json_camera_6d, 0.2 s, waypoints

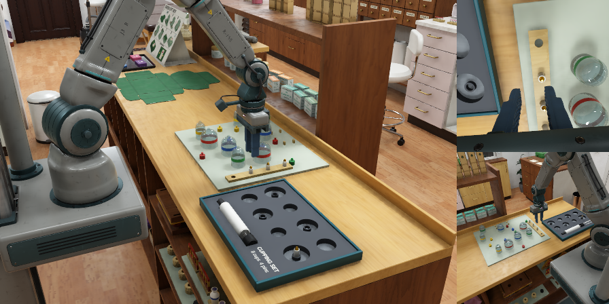R 66 -6 1263, 2 90 44, -37 -40 84, 28. Base. Camera 649, -2 -90 -44
{"arm": {"position": [0.066, -0.006, 1.263], "rotation": [-0.929, 0.183, -0.323, -0.370, -0.399, 0.839], "gripper": 0.028}, "base": [0.000, 0.000, 0.000]}

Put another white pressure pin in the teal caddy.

{"arm": {"position": [0.064, -0.012, 1.275], "rotation": [-0.928, 0.184, -0.323, -0.371, -0.402, 0.837], "gripper": 0.028}, "base": [0.000, 0.000, 0.000]}
